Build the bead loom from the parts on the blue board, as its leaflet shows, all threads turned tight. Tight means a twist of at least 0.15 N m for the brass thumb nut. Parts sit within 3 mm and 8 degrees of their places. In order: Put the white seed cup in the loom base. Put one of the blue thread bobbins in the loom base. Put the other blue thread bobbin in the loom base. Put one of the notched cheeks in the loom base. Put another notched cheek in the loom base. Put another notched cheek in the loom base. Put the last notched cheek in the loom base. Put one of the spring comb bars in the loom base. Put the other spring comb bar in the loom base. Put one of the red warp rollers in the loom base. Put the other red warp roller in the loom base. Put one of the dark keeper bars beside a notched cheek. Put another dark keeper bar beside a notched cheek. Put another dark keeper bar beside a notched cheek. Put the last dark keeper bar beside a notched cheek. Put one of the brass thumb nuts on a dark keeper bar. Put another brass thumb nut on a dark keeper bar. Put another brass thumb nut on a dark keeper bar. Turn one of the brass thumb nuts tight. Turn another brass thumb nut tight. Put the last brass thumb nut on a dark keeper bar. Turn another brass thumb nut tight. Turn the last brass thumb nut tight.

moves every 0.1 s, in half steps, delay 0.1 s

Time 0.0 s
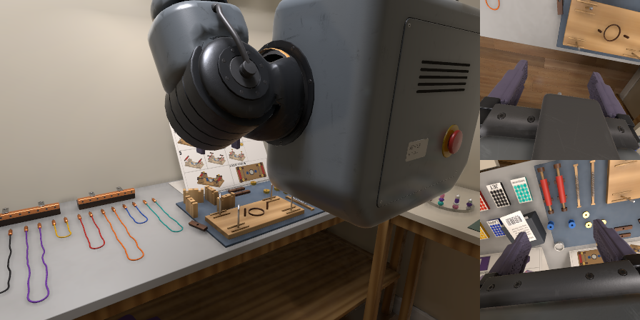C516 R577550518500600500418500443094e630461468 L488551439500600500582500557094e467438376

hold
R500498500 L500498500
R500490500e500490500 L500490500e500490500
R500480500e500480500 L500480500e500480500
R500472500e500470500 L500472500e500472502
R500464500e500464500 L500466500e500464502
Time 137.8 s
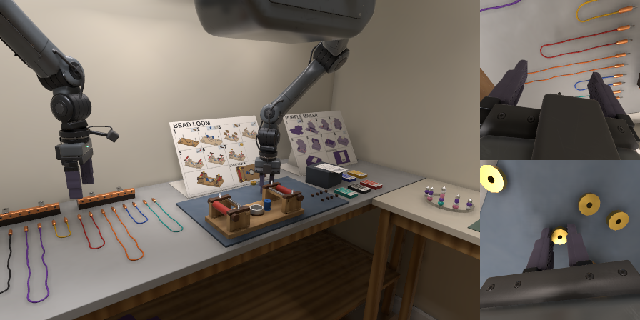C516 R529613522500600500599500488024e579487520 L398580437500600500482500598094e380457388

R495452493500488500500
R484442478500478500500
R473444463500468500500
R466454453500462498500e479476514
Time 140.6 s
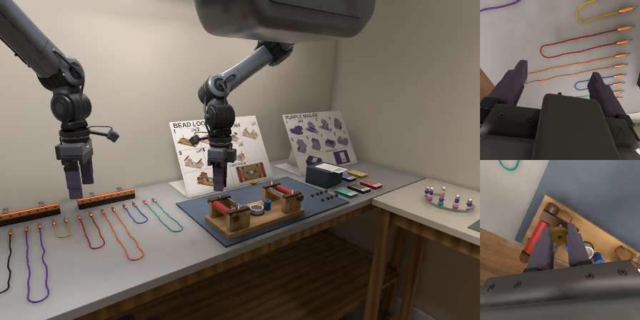C516 R488588466500600500523500597024e530483515 L398580437500600500482500598094e380457388

hold
R500508500
R500514500
R500516498
R500514500
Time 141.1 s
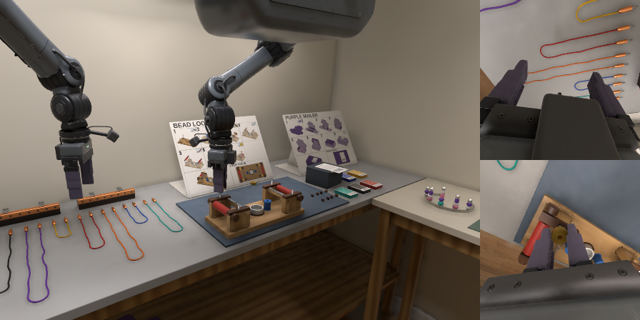C516 R488590466500600500523500597024e530484514 L398580437500600500482500598094e380457388

R500514500
R500514500
hold
R500502500
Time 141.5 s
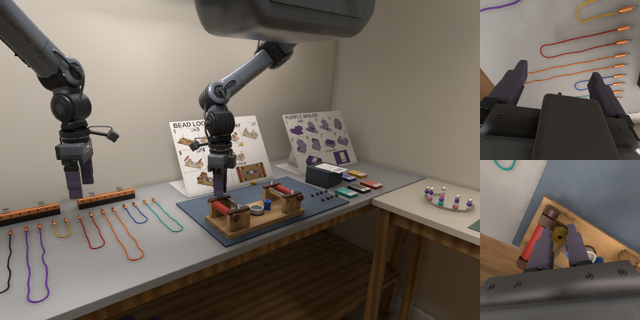C516 R488593466500600500523500597024e530485513 L398580437500600500482500598094e380457388

hold
hold
R500500500500500500510
hold
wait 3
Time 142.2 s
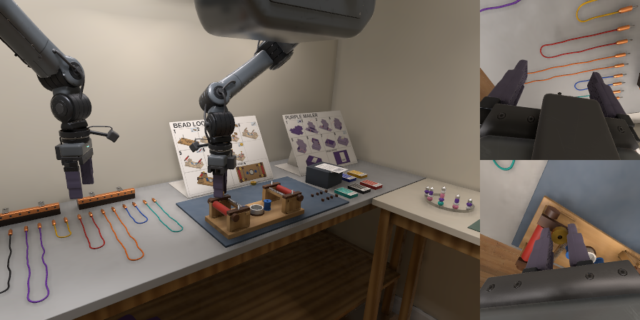C516 R488593466500600500523500597034e530486513 L398580437500600500482500598094e380457388

hold
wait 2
R503476506
R513452515500500500503
R532448541
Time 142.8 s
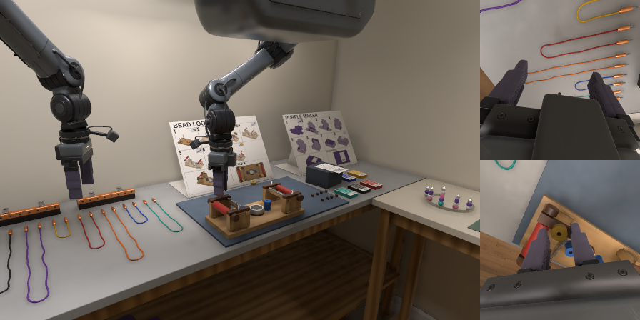C516 R489588467500600500523500597034e532482516 L398579437500600500482500598094e380457388

R553460561500500500505e564452548
R565478576
R567496580
R569508583
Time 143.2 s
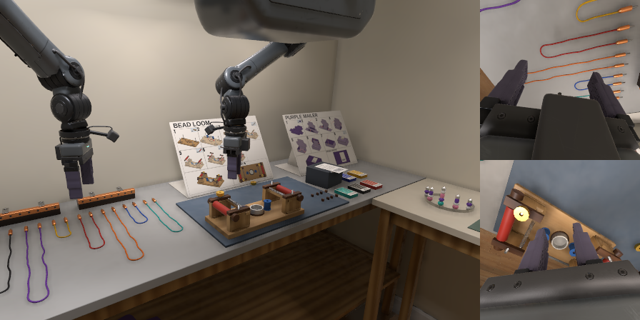C516 R502583483500600500523500597039e549474525 L398580437500600500482500598094e380457388

R569514583500500500503
R569522581
R567526580
R565528580
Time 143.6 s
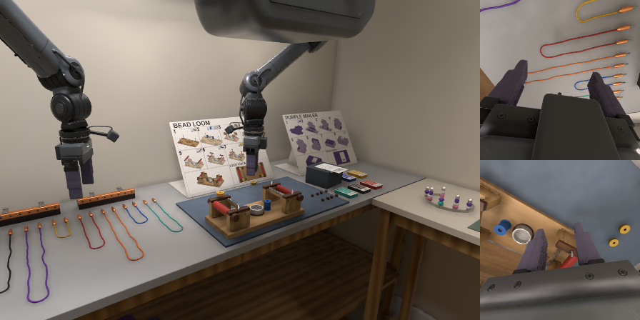C516 R517587501500600500523500597042e569470528 L398580437500600500482500598094e380457388

R565532580e575500493
R565538576e561506490
R565542574e547506490
R558544574500500500500e533508491
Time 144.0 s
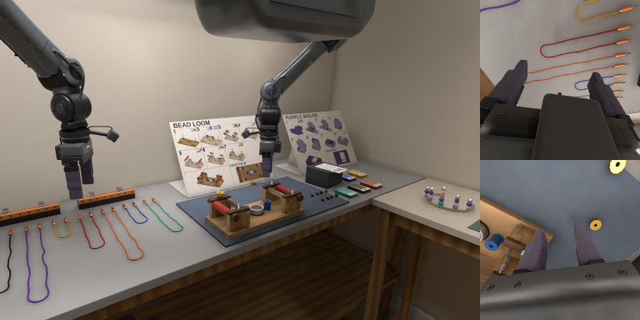C516 R531595518500600500523500597042e582470526 L398580437500600500482500598094e380457388

R554548565e529522487
R538544548e517524488
R524536526e503520492
R507518513
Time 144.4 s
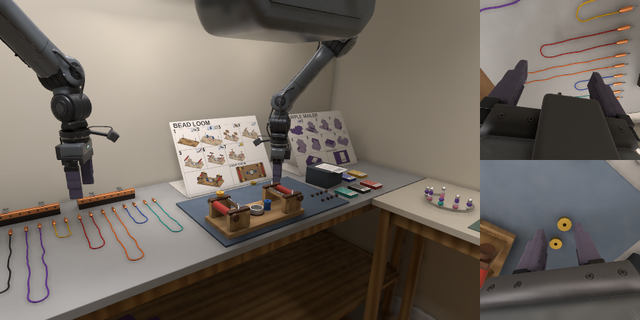C516 R540605529500600500523500597042e585475524 L398579437500600500482500598094e380457388

R502506502
hold
R500500500
R500504500
R500526500
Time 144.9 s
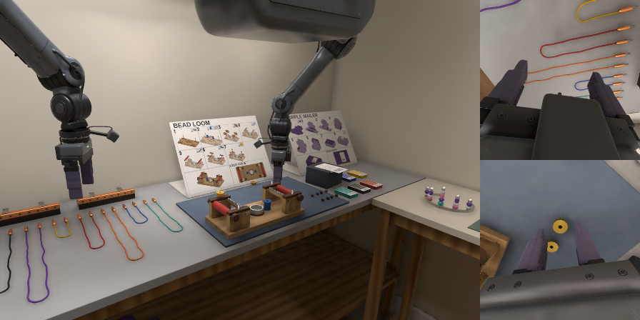C516 R541605530500600500523500597042e585476524 L398580437500600500482500598094e380457388

R500546498500500500495
R500540498
R500520500
R500506502
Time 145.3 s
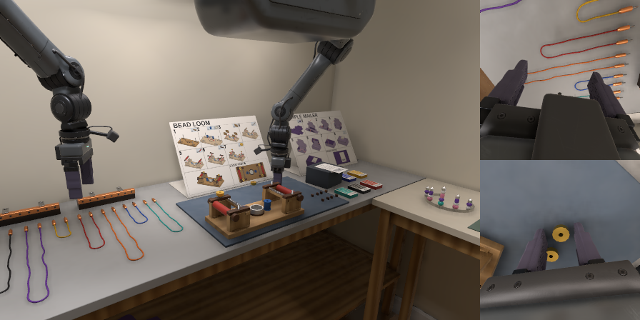C516 R541613529500600500523500597042e581481522 L398580437500600500482500598094e380457388

hold
R500500500500500500495
hold
R500500500500500500495
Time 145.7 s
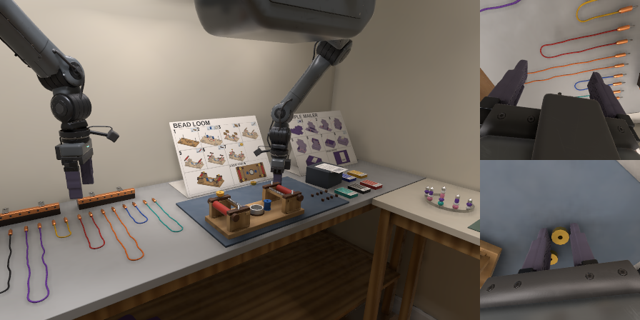C516 R541613530500600500523500597032e581481522 L398580437500600500482500598094e380457388

hold
R500500500500500500495
hold
R500500500500500500495
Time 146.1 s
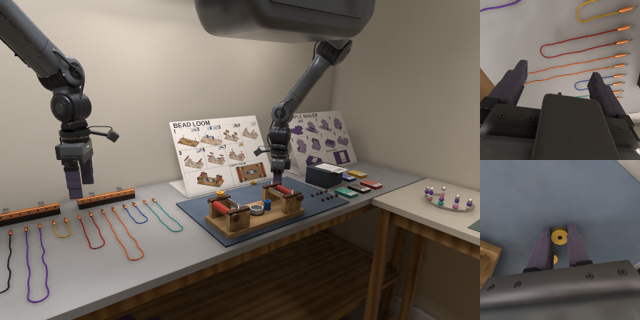C516 R541614530500600500523500597024e581481522 L398580437500600500482500598094e380457388

R500496500
R500474498500496500495
R499450494500488500500
R490434481500478500500
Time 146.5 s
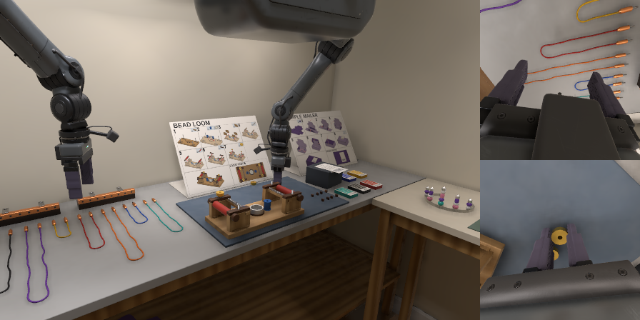C516 R540608529500600500519500598024e584477523 L398580437500600500482500598094e380457388

R481430462500470500500
R477438448500464500500
R473450441498464500500
R471460439498464500500
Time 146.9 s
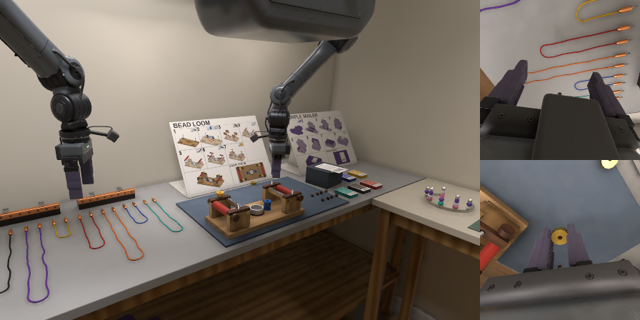C516 R536594518499600500493500600024e587470525 L398580437500600500482500598094e380457388

R471466439500464500500
R472472437500464500500e484504503
R472476437500464500500e478510502
R470478437500464500500e467506505
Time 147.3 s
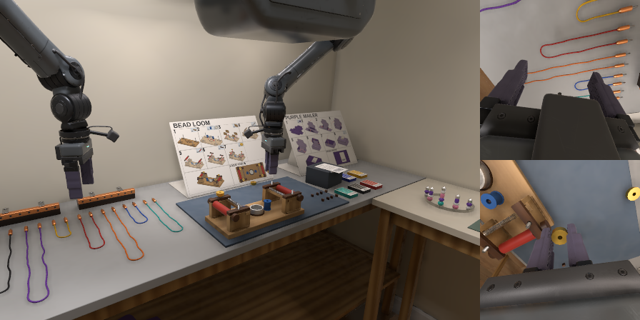C516 R529587505499600500466500594024e583469526 L398580437500600500482500598094e380457388

R471480439500464500500e459506504
R471484439500464500500
R472486437498464500500
R472488437498464498500
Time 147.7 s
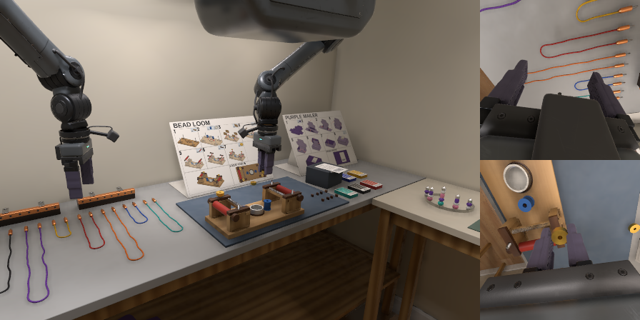C516 R523584491499600500441500581024e573471527 L398580437500600500482500598094e380457388

R469488439500466500500
R470490435500464500500
R472492435500464500500
R470494433500464500500
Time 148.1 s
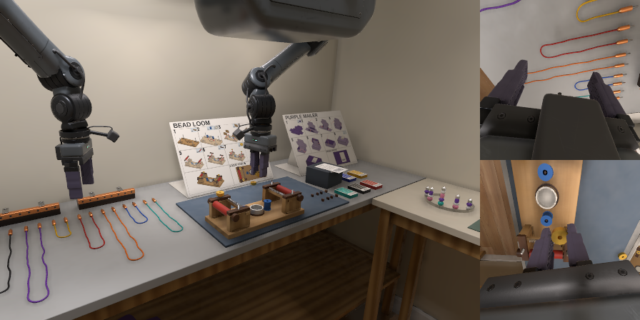C516 R516581477500600500421500562024e559474526 L398580437500600500482500598094e380457388

R468496433500464500500
R466498431500464500500
R466502431500464500500
R467506427500464500500
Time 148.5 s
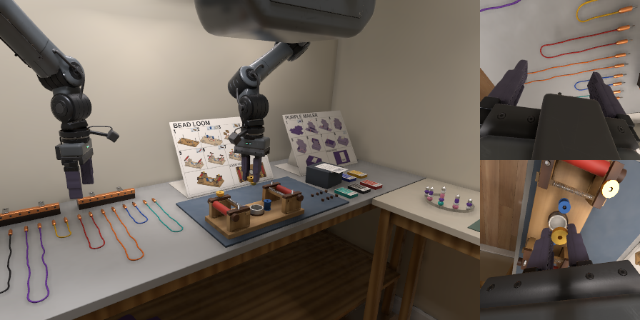C516 R509581461500600500407500537024e541479521 L398580437500600500482500598094e380457388

R467510425500466500500
R468514431500470500500
R473518443500476500500
R485524468500486500500
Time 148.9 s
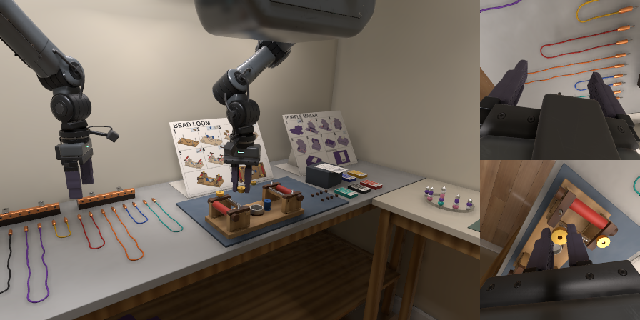C516 R502584446500600500401500515024e526485511 L398580437500600500482500598094e380457388

R497528490
R500518500
R500506500
hold
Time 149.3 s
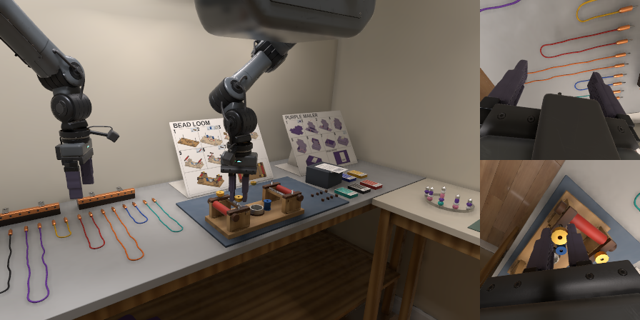C516 R502588445500600500401500513024e525488509 L398580437500600500482500598094e380457388

hold
R500508500
R500514500
R500514500
R500514500
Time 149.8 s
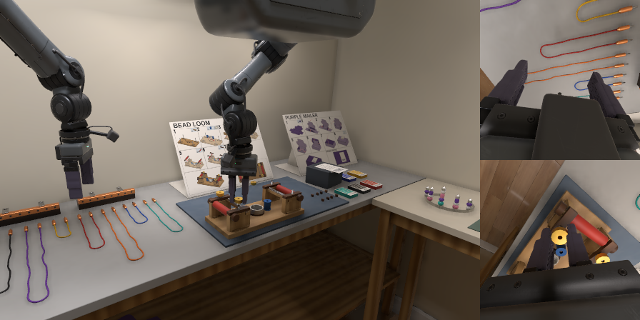C516 R502590445500600500401500513024e525489508 L398580437500600500482500598094e380457388

R500514500
R500514500
R500508500
R500502500
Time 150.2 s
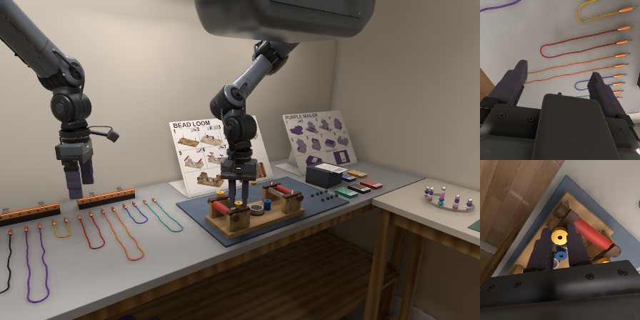C516 R502593445500600500401500513024e526490508 L398580437500600500482500598094e380457388

hold
hold
R500500500500500500510
hold
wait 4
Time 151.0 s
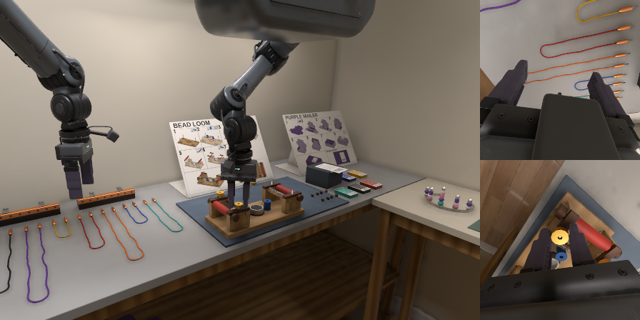C516 R502593445500600500401500513034e526490508 L398580437500600500482500598094e380457388

hold
hold
R505478509500504500500
R514458523500506500503
R530456549500510500500
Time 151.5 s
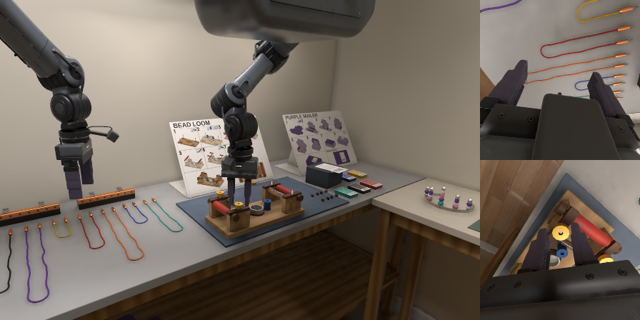C516 R503589447500600500401500515034e528487511 L398580437500600500482500598094e380457388

R544464570500516500504
R553476583500518500500
R552486587500518500500
R552494587500518500500
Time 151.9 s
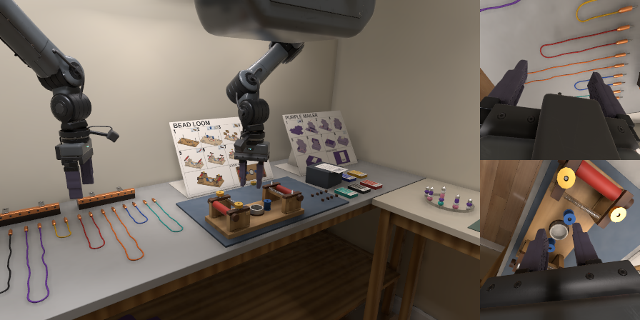C516 R514583465500600500404500528038e546478523 L398580437500600500482500598094e380457388

R554500587500520500504e624476527
R556504590500520500500e627480516
R556510588500520500500
R552512589500520500500
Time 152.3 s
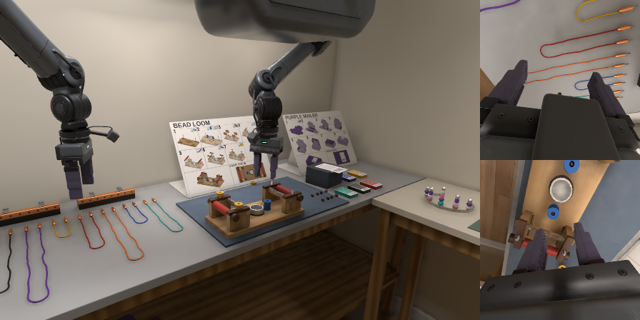C516 R526584484500600500409500542042e572472527 L399580437500600500482500598094e380457388

R552516587500520500500
R552522587500520500500
R552528585500520500500
R551534583500520500500
